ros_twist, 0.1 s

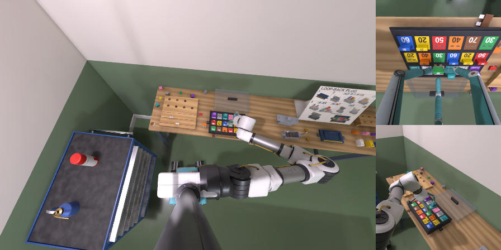R 454 -364 96, 44 -6 -90, 56 80 22, 27, tips 0 -22 199, 18 11 199, -14 8 198. Base. Camera 33 -12 1094, 36 0 -93, -1 -100 -1

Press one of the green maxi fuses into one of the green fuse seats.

twist: {linear: {x: 0.000, y: 0.000, z: 0.000}, angular: {x: 0.00, y: 0.00, z: 0.00}}
gripper: {position: 0.012}
thumb: {thumb_x: 0.000, thumb_y: 0.000, thumb_z: 0.000}
index: {index_x: 0.000, index_y: 0.000, index_z: 0.000}
middle: {middle_x: 0.000, middle_y: 0.000, middle_z: 0.000}
cmd_vel: {linear: {x: 0.000, y: 0.000}, angular: {z: 0.00}}
